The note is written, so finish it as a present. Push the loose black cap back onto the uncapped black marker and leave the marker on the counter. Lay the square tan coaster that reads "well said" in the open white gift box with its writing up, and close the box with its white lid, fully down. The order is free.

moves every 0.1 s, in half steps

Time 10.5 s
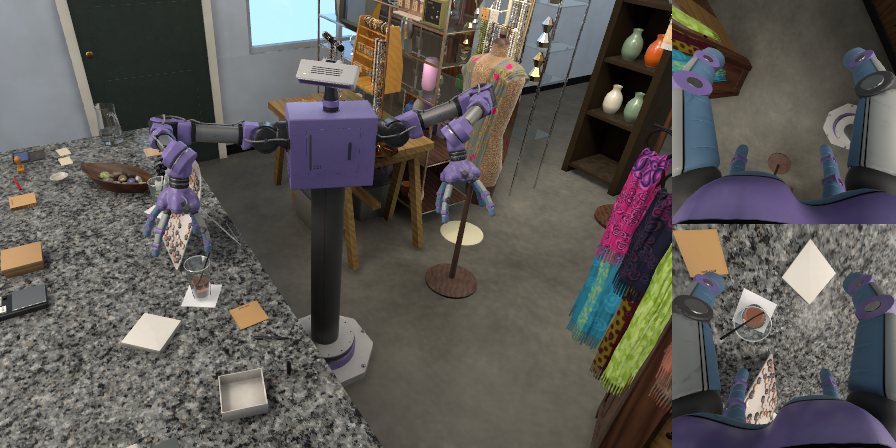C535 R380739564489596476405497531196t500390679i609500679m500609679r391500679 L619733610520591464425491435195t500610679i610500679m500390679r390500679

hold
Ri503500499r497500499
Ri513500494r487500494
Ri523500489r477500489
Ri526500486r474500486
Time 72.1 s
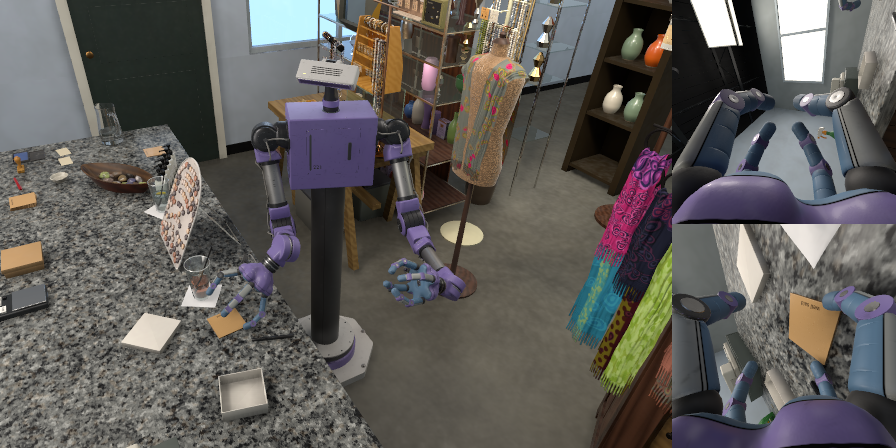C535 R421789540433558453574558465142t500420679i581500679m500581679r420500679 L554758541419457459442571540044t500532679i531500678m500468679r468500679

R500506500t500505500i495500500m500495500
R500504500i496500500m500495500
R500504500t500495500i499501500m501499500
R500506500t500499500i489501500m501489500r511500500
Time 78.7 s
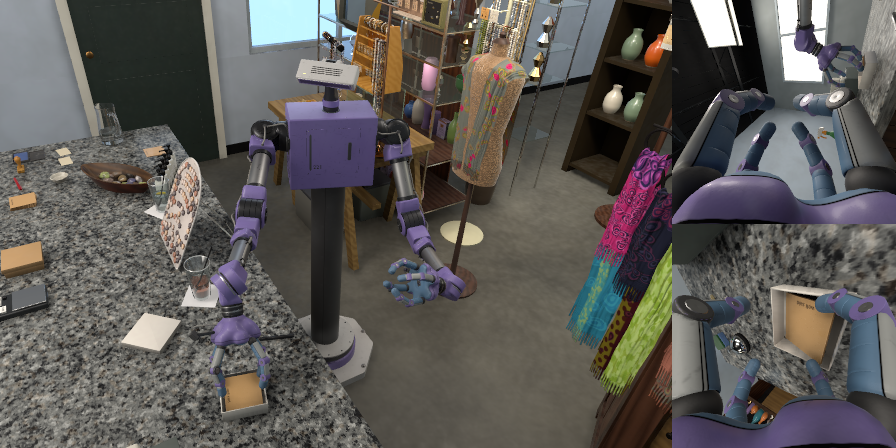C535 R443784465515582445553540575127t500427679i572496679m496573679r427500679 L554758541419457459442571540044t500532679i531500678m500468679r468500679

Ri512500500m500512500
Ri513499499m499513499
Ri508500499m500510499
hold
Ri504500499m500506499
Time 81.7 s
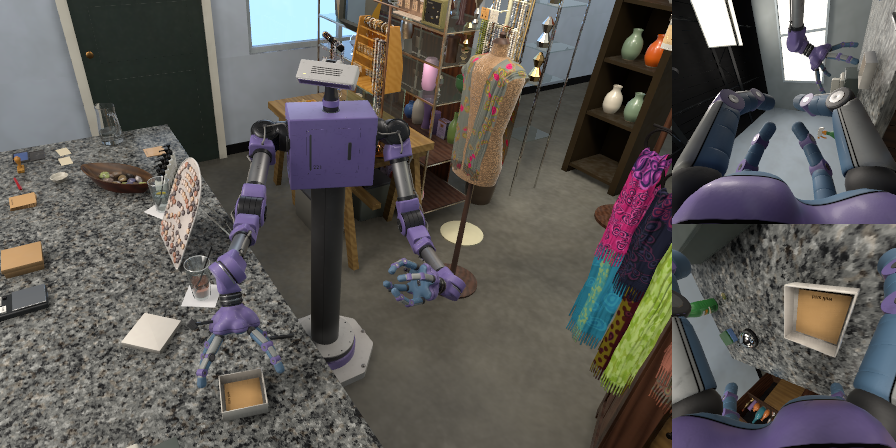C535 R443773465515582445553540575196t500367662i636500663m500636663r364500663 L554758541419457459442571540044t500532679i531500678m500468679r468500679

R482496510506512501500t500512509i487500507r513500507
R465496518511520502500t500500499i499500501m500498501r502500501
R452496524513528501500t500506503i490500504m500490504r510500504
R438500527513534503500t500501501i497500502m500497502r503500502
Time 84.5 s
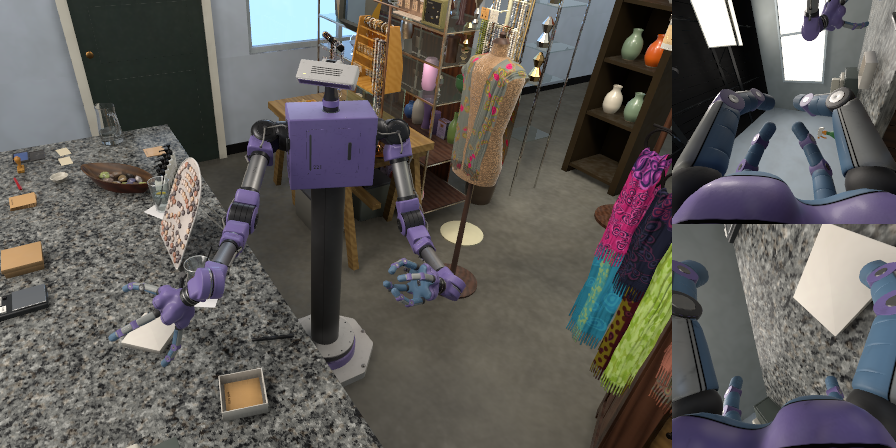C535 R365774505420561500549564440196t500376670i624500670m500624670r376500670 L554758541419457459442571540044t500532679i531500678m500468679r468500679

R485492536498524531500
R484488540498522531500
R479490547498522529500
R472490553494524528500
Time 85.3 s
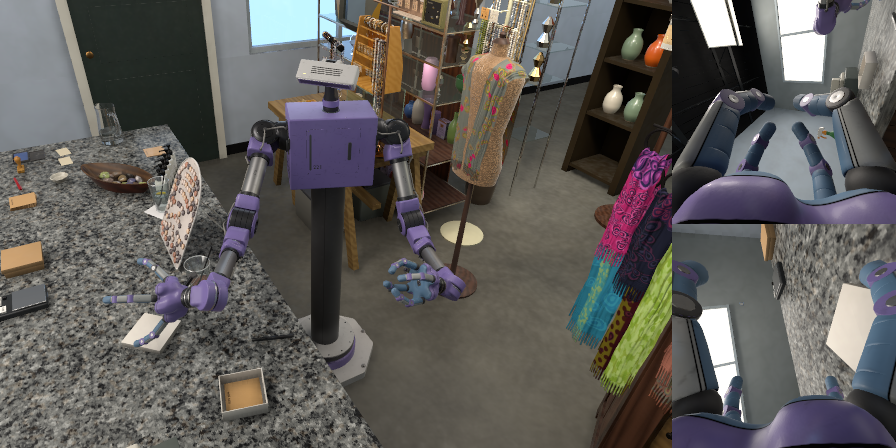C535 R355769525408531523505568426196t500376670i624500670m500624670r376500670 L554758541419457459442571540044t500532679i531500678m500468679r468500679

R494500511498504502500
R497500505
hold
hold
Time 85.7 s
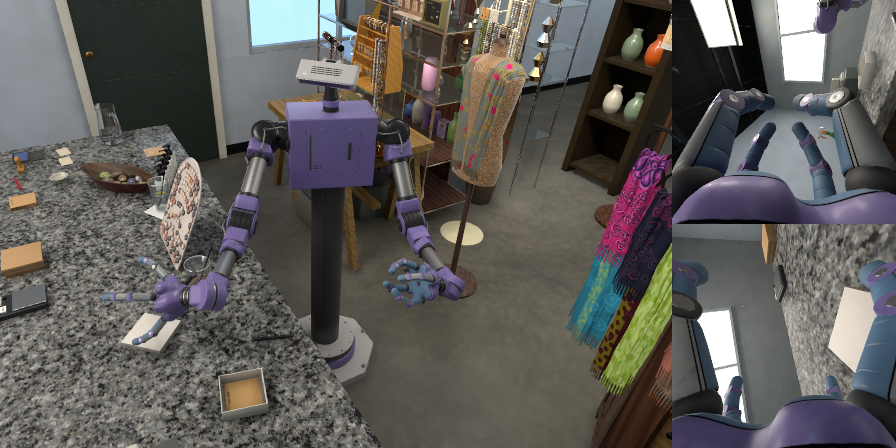C535 R355769526408531523504567426196t500376670i624500670m500624670r376500670 L554758541419457459442571540044t500532679i531500678m500468679r468500679

R500518498
R502536498
R502544498
R500542498
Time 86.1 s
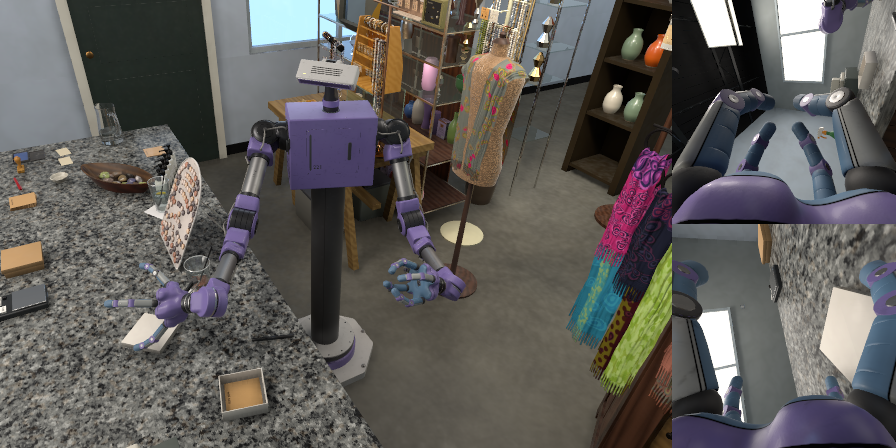C535 R355776526408531523504567426196t500376670i624500670m500624670r376500670 L554758541419457459442571540044t500532679i531500678m500468679r468500679

R500532500500500500500
R500522500
R500514500
R500514500
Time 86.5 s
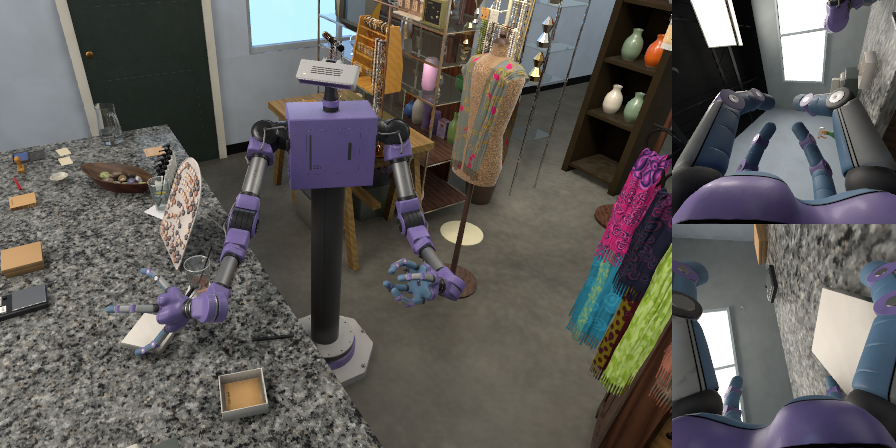C535 R355780526408531523504567426196t500376670i624500670m500624670r376500670 L554758541419457459442571540044t500532679i531500678m500468679r468500679

hold
hold
hold
Rt500513508i489501507m501490507r512500508
hold
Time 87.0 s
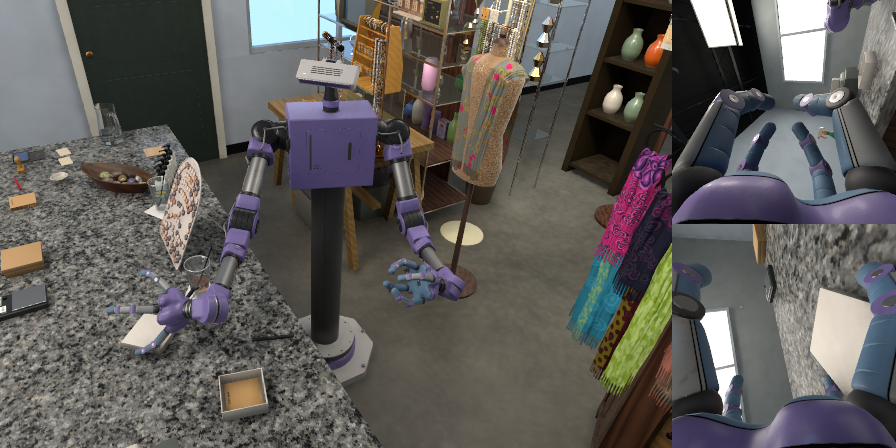C535 R355781526408531523504567426196t500379672i622499671m499622671r378500671 L554758541419457459442571540044t500532679i531500678m500468679r468500679

Rt500512507i489501507m501489507r513500508
Rt500508503i490500504r506500503
Ri497500502m500495502r506500501
Ri496500501m500495501
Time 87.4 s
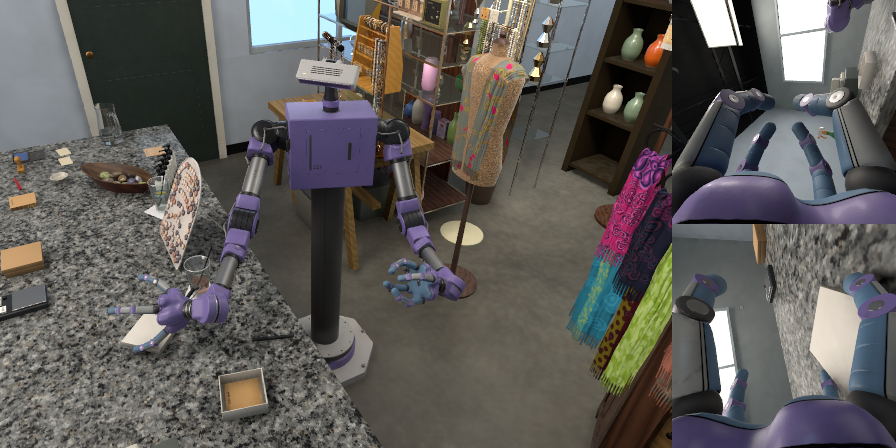C535 R355782526408531523504567426196t500393679i609500678m500611678r390500678 L554758541419457459442571540044t500532679i531500678m500468679r468500679

Rt500494498i494500502m500495502r505500502
Rt500499500i487500503m500489503r511500503
Rt500498500i498500501m500498501r503500501
Rt500504502i495501502m501493502r506500501
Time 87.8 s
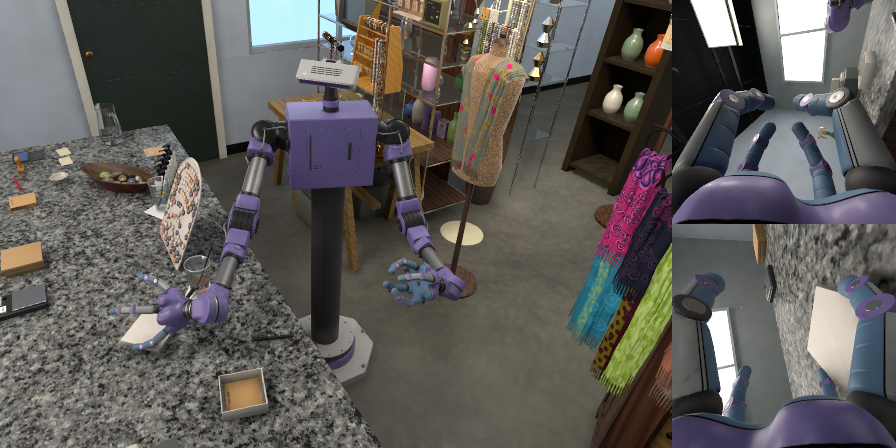C535 R355782526408531523504567426195t500391679i605498680m499606680r399500681 L554758541419457459442571540044t500532679i531500678m500468679r468500679

Rt500502500i503502499m502502499r494500498
R500502500i503502499
R500504500
hold
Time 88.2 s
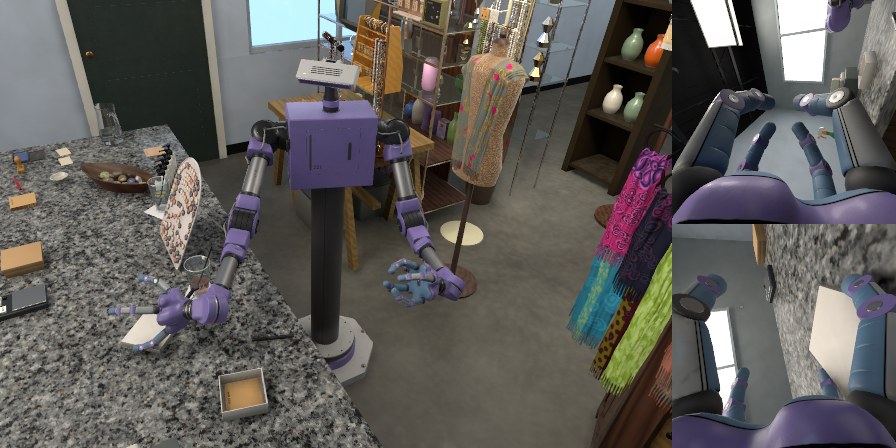C535 R355782526408531523504567426195t500393679i607500679m500607679r394500679 L554758541419457459442571540044t500532679i531500678m500468679r468500679

R500504500
R500506500
R500506500i499501500
R500506500m501499500
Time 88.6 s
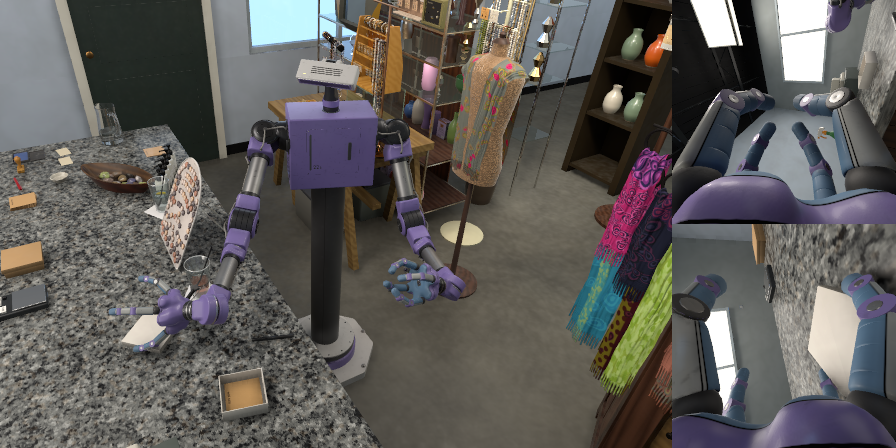C535 R355783526408531523504567426195t500393679i607499679m499607679r394500679 L554758541419457459442571540044t500532679i531500678m500468679r468500679

hold
R500504500
Rm502500500
hold
Rm503500500
Ri501502499m502500499
Ri502503498m503501499
Ri502504498m504502498
Ri501504499m505500499
Ri497504500m504499500
Ri494503502m503495501
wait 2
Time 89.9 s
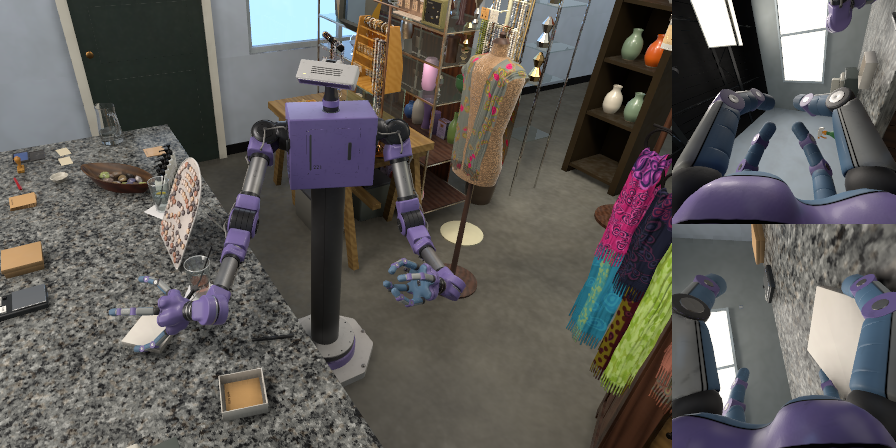C535 R355783526408531523504567426194t500393679i607500677m500606677r394500679 L554758541419457459442571540044t500532679i531500678m500468679r468500679

hold
hold
R500490500
R500480500m503497501
R500474500
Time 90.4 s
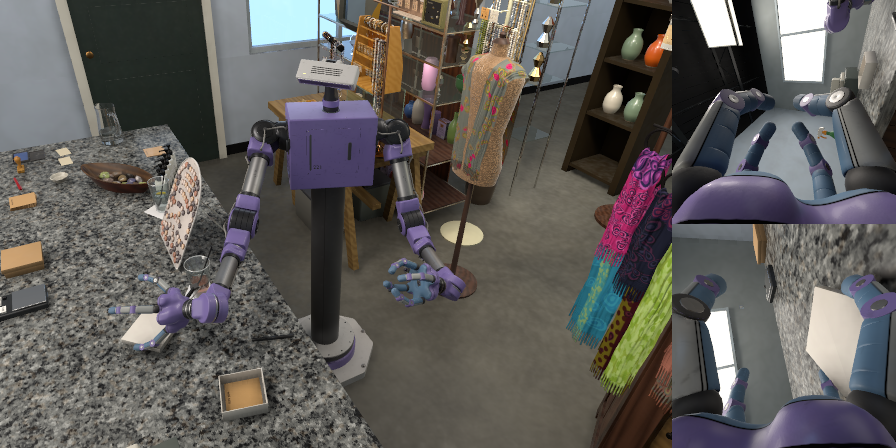C535 R355781526408531523504567426194t500393679i606500678m500606677r394500679 L554758541419457459442571540044t500532679i531500678m500468679r468500679

R500478500
R500486500
R500492500
hold
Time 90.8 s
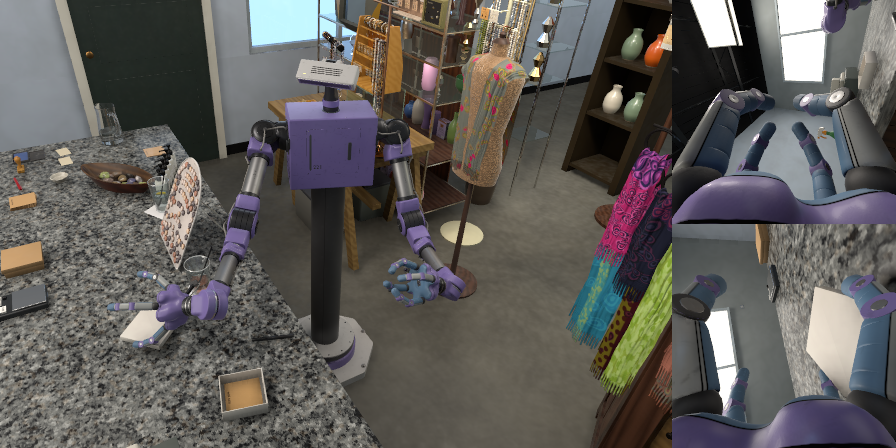C535 R355778526408531523504567426194t500393679i606500678m500606677r394500679 L554758541419457459442571540044t500532679i531500678m500468679r468500679

hold
hold
R508484490500498500500
R518470480500494500500
R531476463500482500500
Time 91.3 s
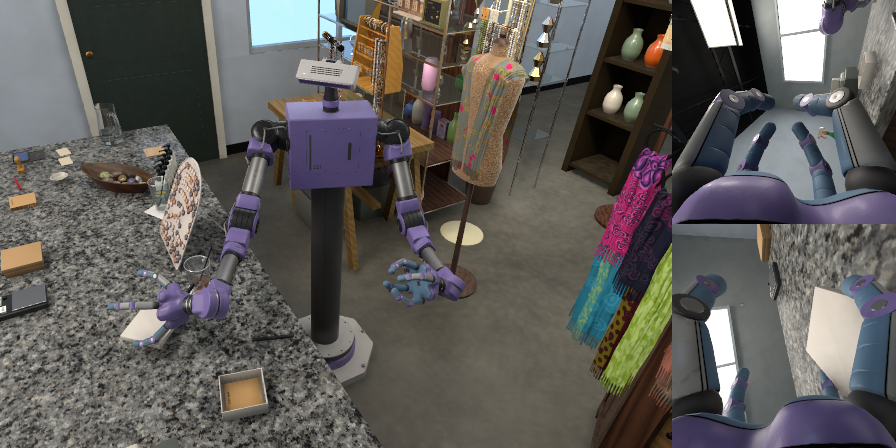C535 R357775524407531522505567426194t500393679i606500678m500606677r394500679 L554758541419457459442571540044t500532679i531500678m500468679r468500679

R537494451500470500500
R540502447500464500500
R538502447498464500500
R531500451498462500500
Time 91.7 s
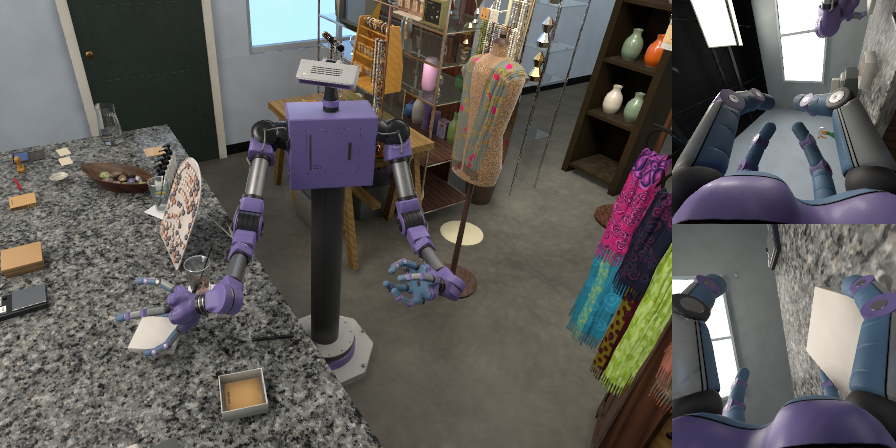C535 R364774512405532500522567429194t500393679i606500678m500606677r394500679 L554758541419457459442571540044t500532679i531500678m500468679r468500679

R527500453500462500500
R526496458500462500500
R524494460498462500500
R523492464498460500500
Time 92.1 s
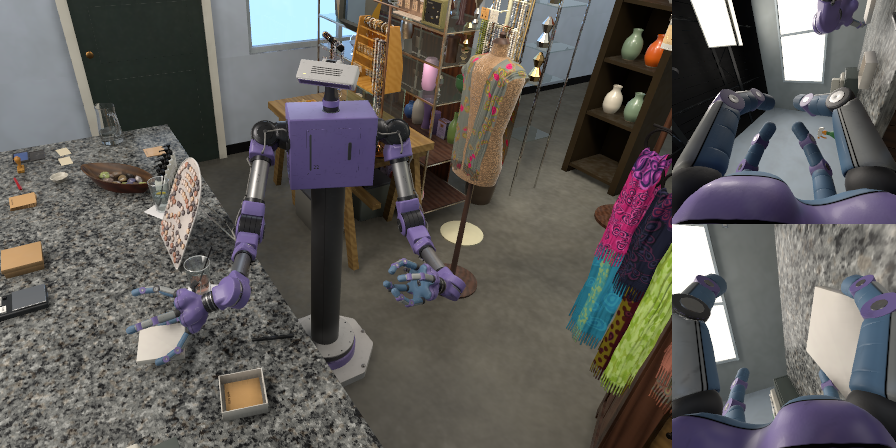C535 R369773503408532478539567437194t500393679i606500678m500606677r394500679 L554758541419457459442571540044t500532679i531500678m500468679r468500679

R522492467498460500500
R524492466498462500500
R526492466498462500500
R528492468498462500500
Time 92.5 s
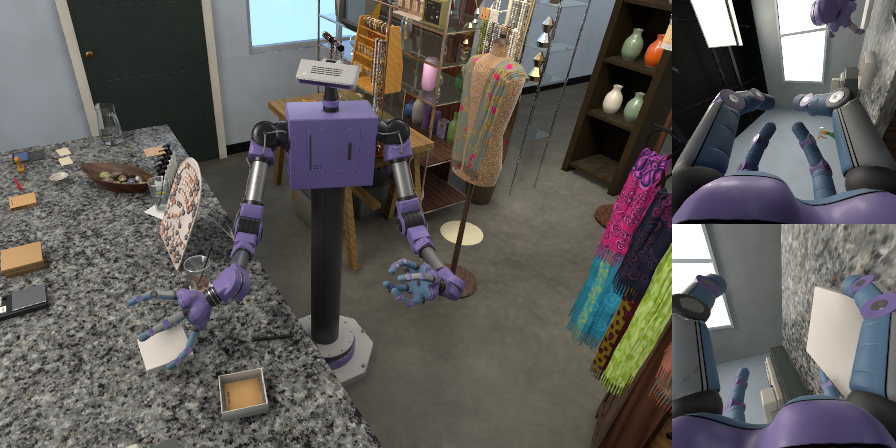C535 R376771494419532450556567451194t500393679i606500678m500606677r394500679 L554758541419457460442571540044t500532679i531500678m500468679r468500679

R531492471498462500500
R535490470496462503500
R539490469496462503500
R545488470496462501500
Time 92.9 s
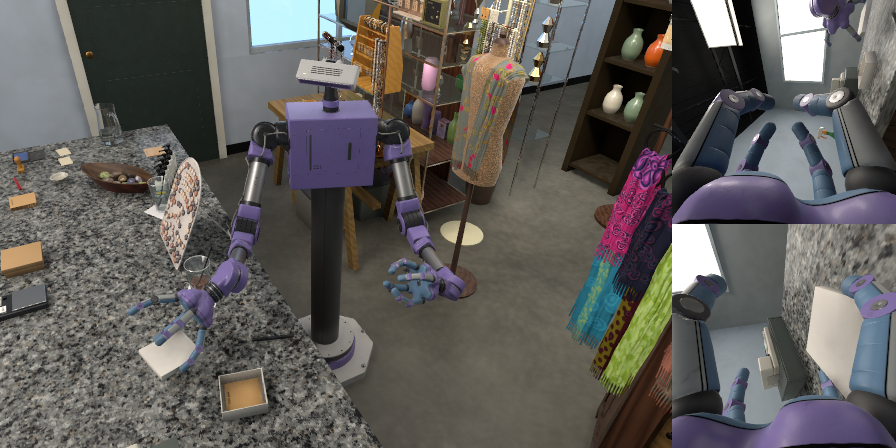C535 R384769487435530430566567467194t500393679i606500678m500606677r394500679 L554758541419457460442571540044t500532679i531500678m500468679r468500679

R551486471496462501500
R558486474498462502500
R564486474498462502500
R571486477500462500500
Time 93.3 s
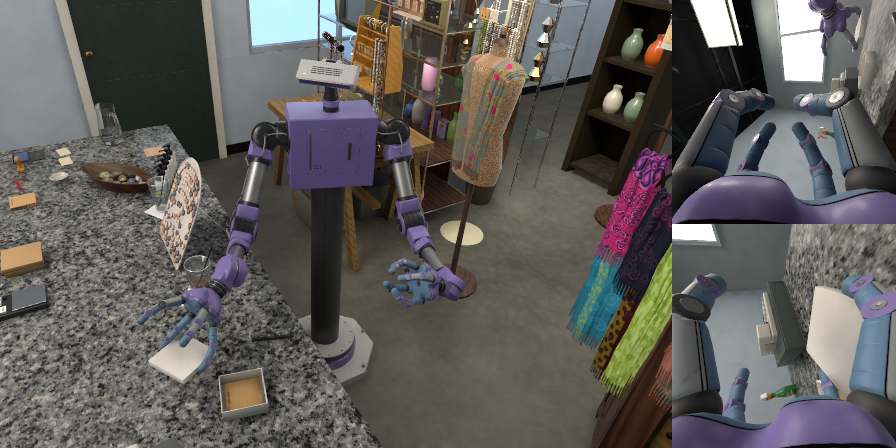C535 R394767481452528417571568482194t500393679i606500678m500606677r394500679 L554758541419457459442571540044t500532679i531500678m500468679r468500679

R576486480500462500500
R576490484502462500500
R577492488502460500500
R578494492502460500500
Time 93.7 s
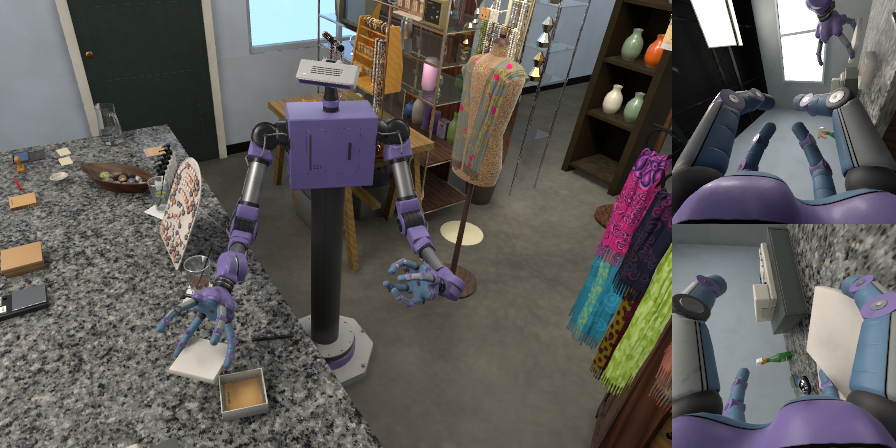C535 R413764476479529406573568505194t500393679i606500678m500606677r394500679 L554758541419457459442571540044t500532679i531500678m500468679r468500679

R579494496500462500500
R582496501498462502500
R583498505497462505500
R579500508493464506500
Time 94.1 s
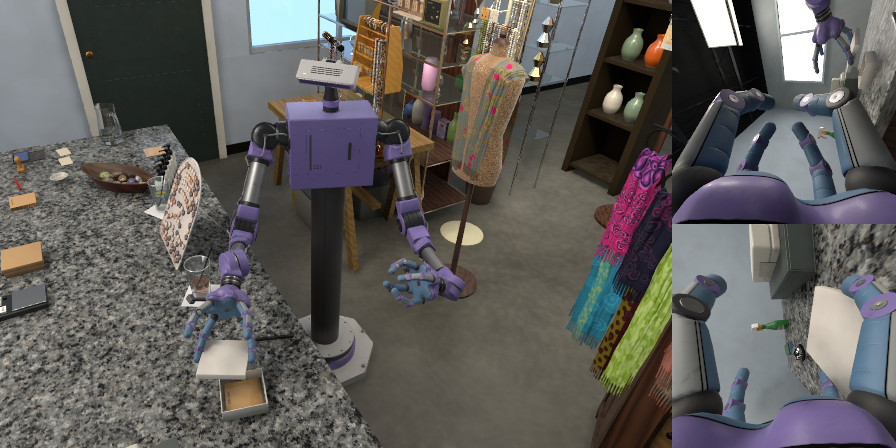C535 R429762476501528404568570521194t500393679i606500678m500606677r394500679 L554758541419457459442571540044t500532679i531500678m500468679r468500679

R575498509491466506500
R559498508493474506500
R540498508495482503500
R522502506
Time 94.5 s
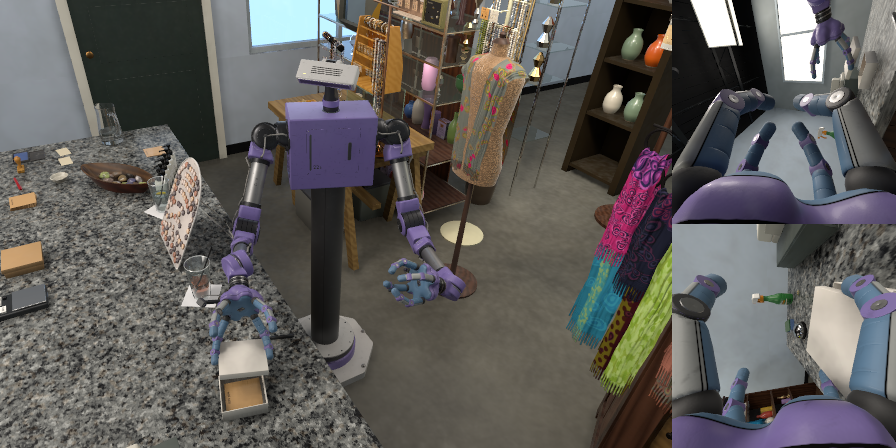C535 R444762478521523405559575531194t500393679i606500678m500606677r394500679 L554758541419457459442571540044t500532679i531500678m500468679r468500679

R509502502500494500500
hold
hold
R500500500
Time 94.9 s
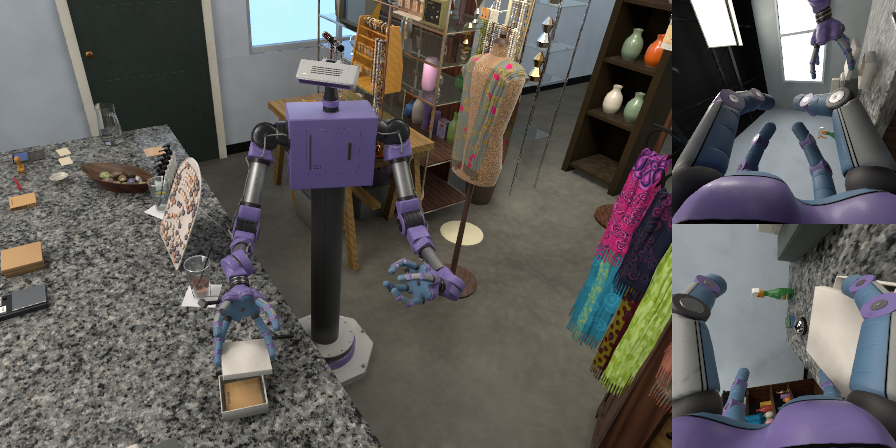C535 R446762478523523405558575532194t500393679i606500678m500606677r394500679 L554758541419457459442571540044t500532679i531500678m500468679r468500679

hold
R501500496
R504504479502500500500
R506510460504500501500
R507514445506500501500
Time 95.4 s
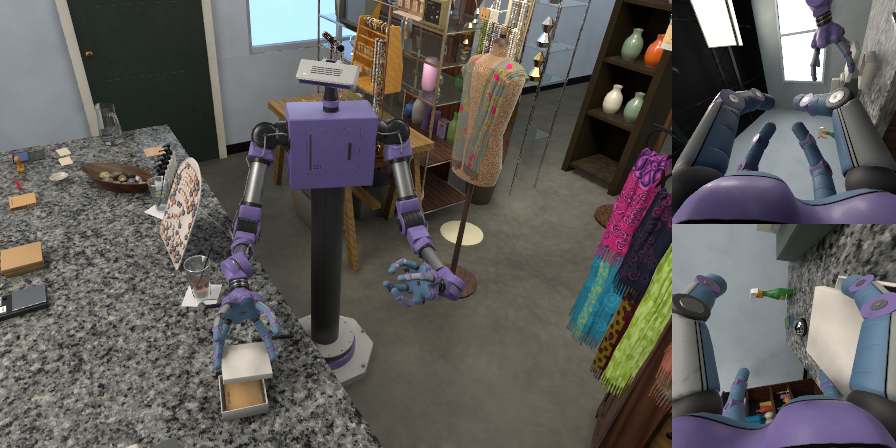C535 R446763474523524406558574533194t500393679i606500678m500606677r394500679 L554758541419457459442571540044t500532679i531500678m500468679r468500679

R509518443507500503500
R502524453
R495530466
R494530483
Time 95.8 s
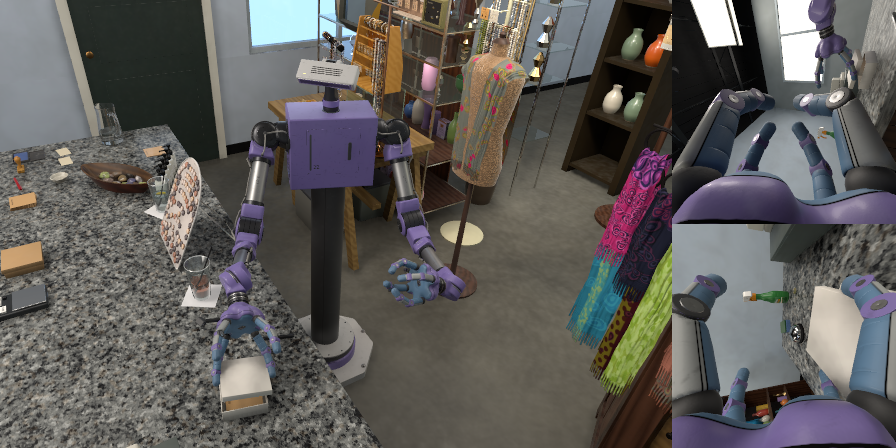C535 R447767464523527407557574535194t500393679i606500678m500606677r394500679 L554758541419457459442571540044t500532679i531500678m500468679r468500679

R496526493
R497516495
R494508491
R494502489502500500500
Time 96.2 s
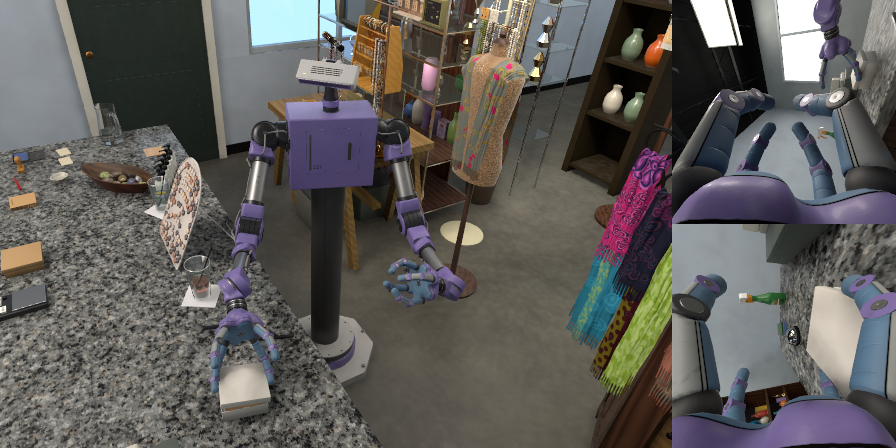C535 R446772462523527406557574535194t500393679i606500678m500606677r394500679 L554758541419457459442571540044t500532679i531500678m500468679r468500679

R494502489
R494506489505502497500
R494510491507502496500
R496510493509500496500
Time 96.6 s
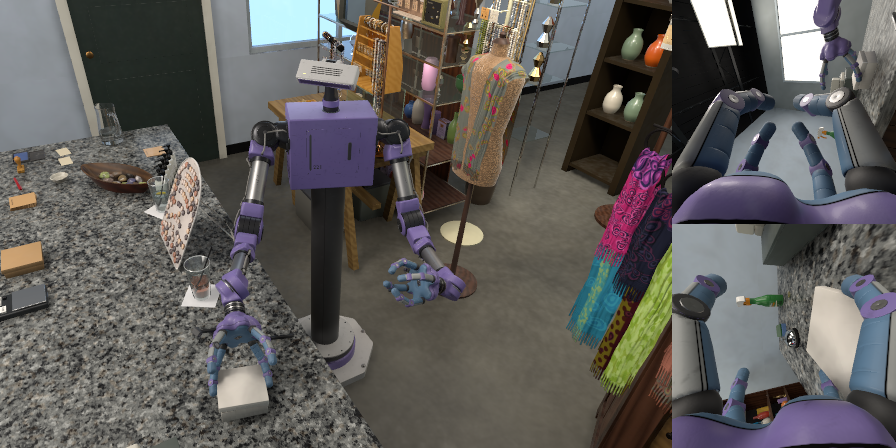C535 R445773460523530407559572537194t500393679i606501678m500606677r394500679 L554758541419457459442571540044t500532679i531500678m500468679r468500679

R494510493509500494500
R494510491509500494500
R496508493509500496500
R497504496
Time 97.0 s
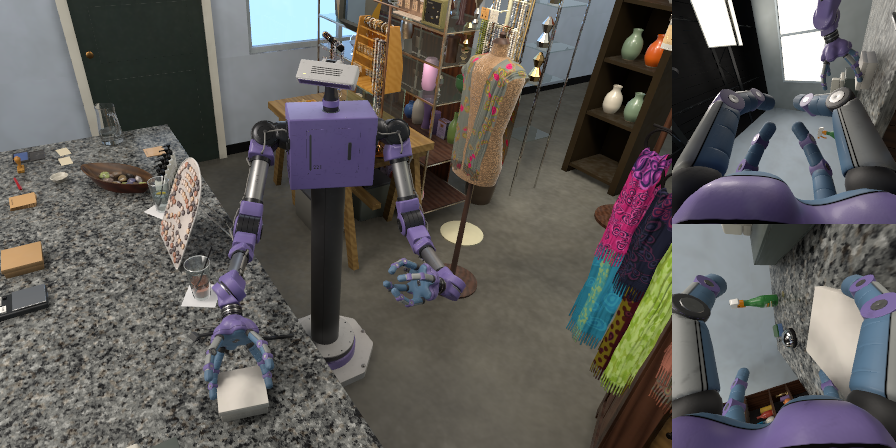C535 R444775458524534409561567542194t500393679i606501678m500606677r394500679 L554758541419457459442571540044t500532679i531500678m500468679r468500679

hold
hold
hold
R500504500
R500508500
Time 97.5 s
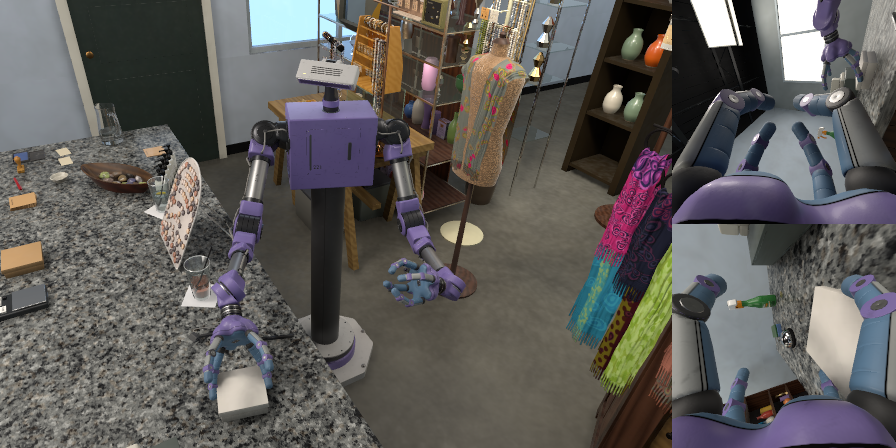C535 R444775458524536410562566543194t500393679i606501678m500606677r394500679 L554758541419457459442571540044t500532679i531500678m500468679r468500679

R502512500
R502510502
R500506502
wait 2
Ri498501501m502498501
R500502500i501500500m501500500
Rt500498500i503500500m500502500r498500500
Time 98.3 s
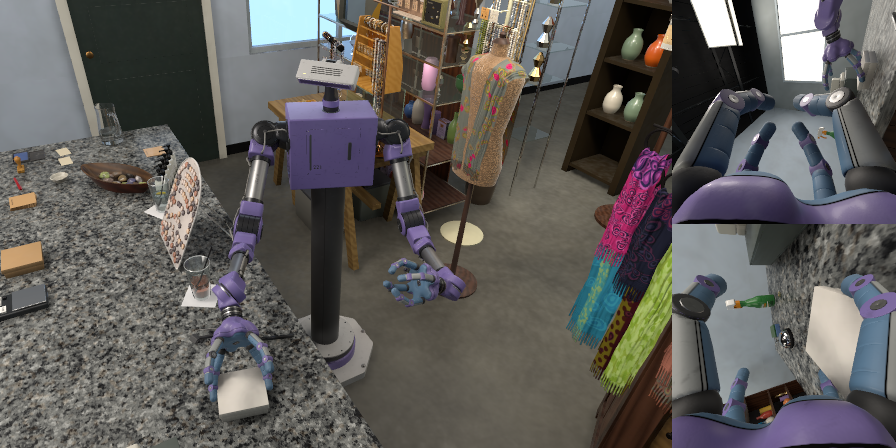C535 R444777458524536410562566543194t500393679i608499678m499606678r393500679 L554758541419457459442571540044t500532679i531500678m500468679r468500679

Rt500495499i504501500m501505500r495500499
Rt500490496i511501496m501513496r490500496
Rt500485492i518501490m501520490r486500492
R500500500500500498500i518501490m501518490
Ri508500495m501508495
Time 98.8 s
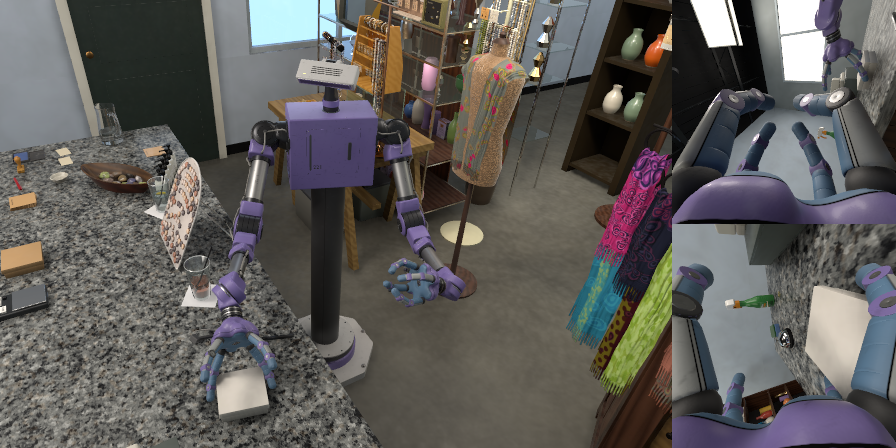C535 R444777458524536410562566543196t500378672i624500670m500625670r380500672 L554758541419457459442571540044t500532679i531500678m500468679r468500679

Rt500499499i499500500m500499500
Rt500501500m500496502
hold
Rm500498501
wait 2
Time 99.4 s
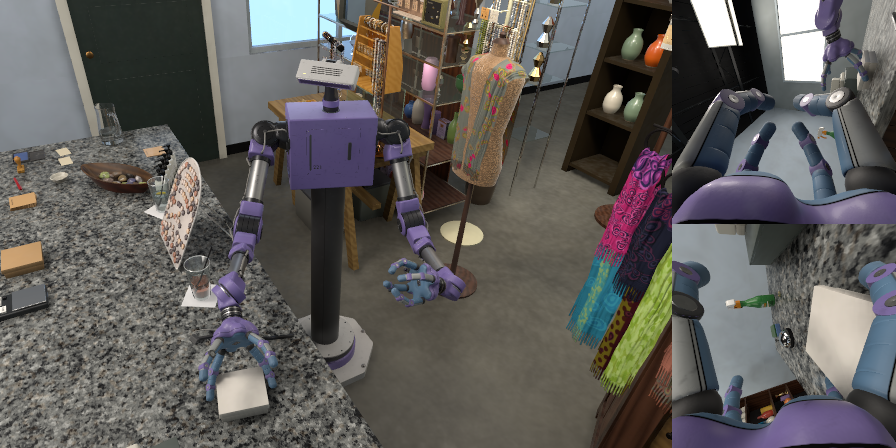C535 R444777458525535410562566543196t500377671i623500670m500623670r377500671 L554758541419457459442571540044t500532679i531500678m500468679r468500679

R499484504
R498466509
R497446513502500502500
R500434518506502501500
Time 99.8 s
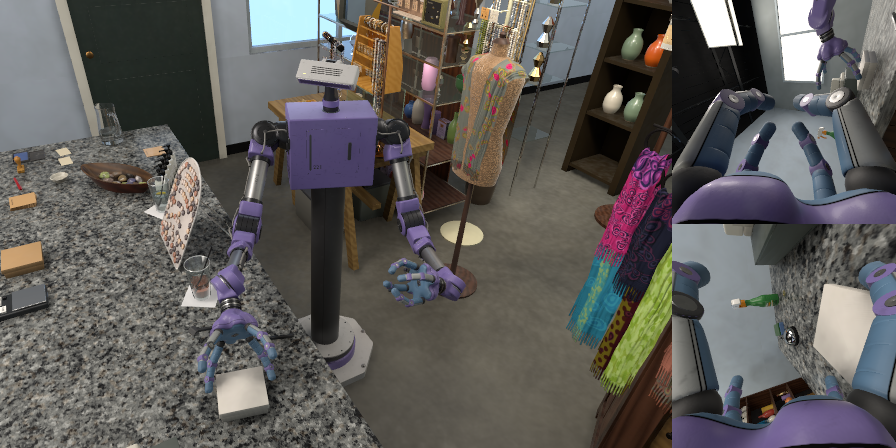C535 R443769460524536410562566543196t500377671i623500670m500623670r377500671 L554758541419457459442571540044t500532679i531500678m500468679r468500679

R505426532513506503500
R509428543519508504500
R509434545522510506500
R509444541524512505500
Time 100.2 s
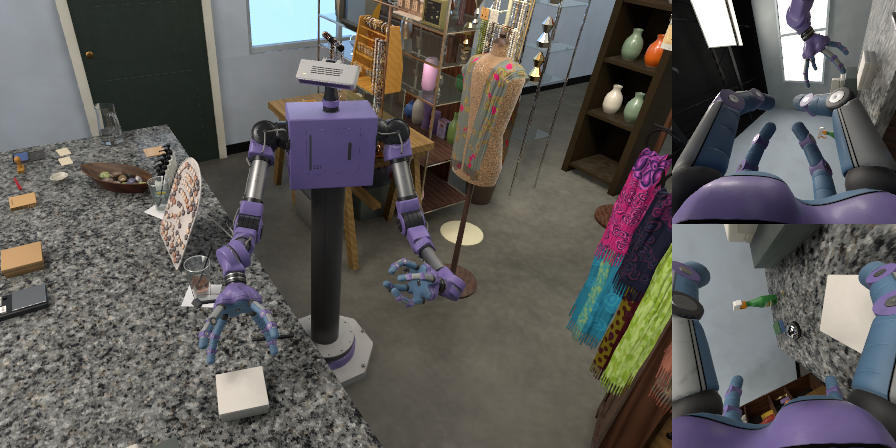C535 R444755469517549414563562547196t500377671i623500670m500623670r377500671 L554758541419457460442571540044t500532679i531500678m500468679r468500679

R507458533519510504500
R505470522513506503500
R502486512
R501492504504500501500
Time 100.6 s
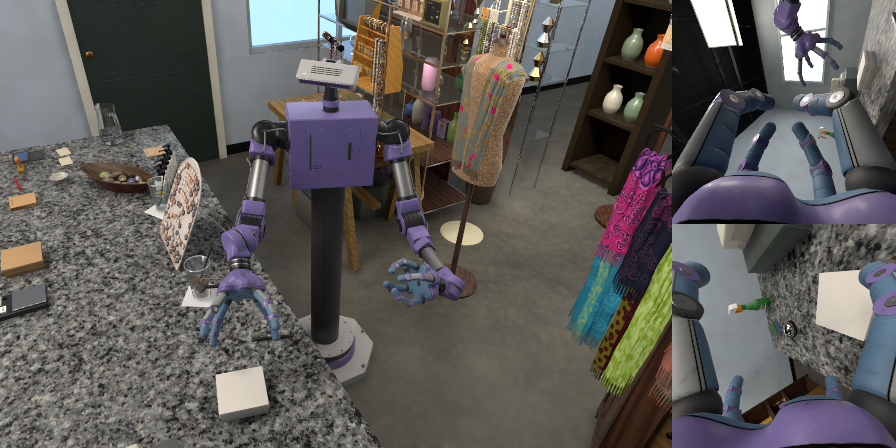C535 R445750474513555418564559549196t500377671i623500670m500623670r377500671 L554758541419457459442571540044t500532679i531500678m500468679r468500679

hold
hold
hold
hold
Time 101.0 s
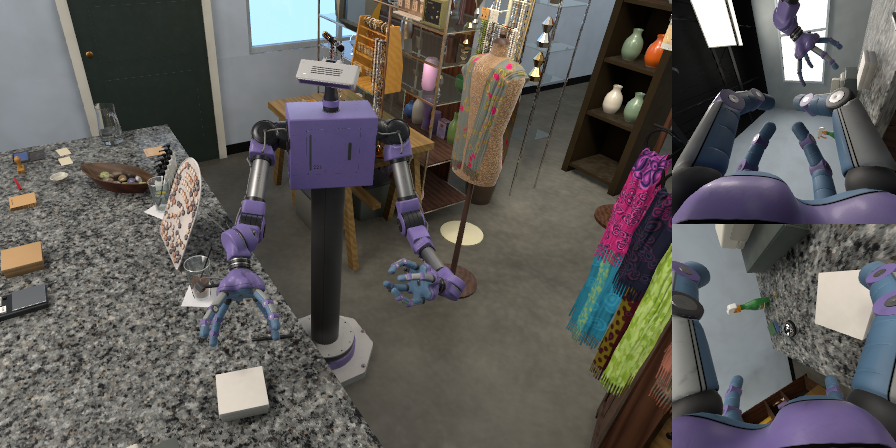C535 R445750474513556418564559550196t500377671i623500670m500623670r377500671 L554758541419457459442571540044t500532679i531500678m500468679r468500679

hold
hold
hold
hold
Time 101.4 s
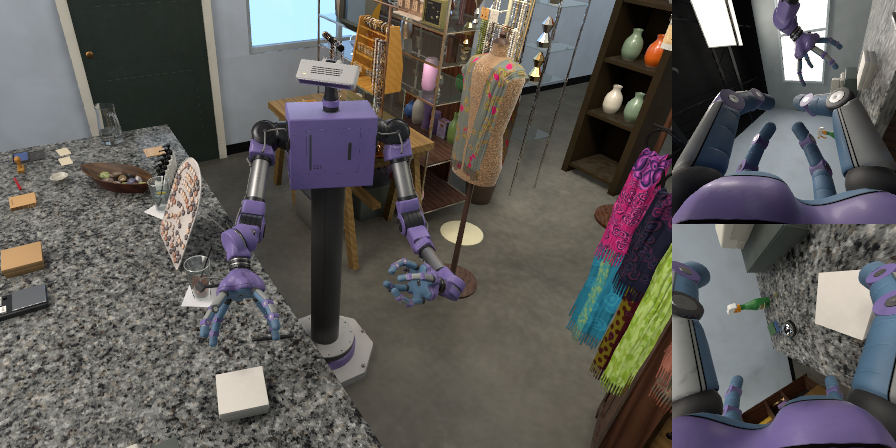C535 R445750474513556418564559550196t500377671i623500670m500623670r377500671 L554758541419457459442571540044t500532679i531500678m500468679r468500679

done
